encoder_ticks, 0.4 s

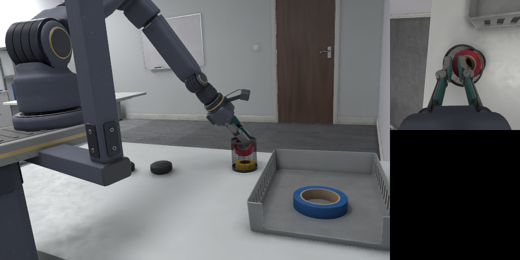R joints -22 62 -30 102 5 -7 -97, 645 -83 101, 51 -35 -79, -85 -35 -39, 11. Camera -168 -562 349, 75 62 -23, 62 -78 -8
1792,2749,1702,3208,2100,1964,943,11

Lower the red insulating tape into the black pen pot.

1793,2773,1705,3200,2105,1951,951,26
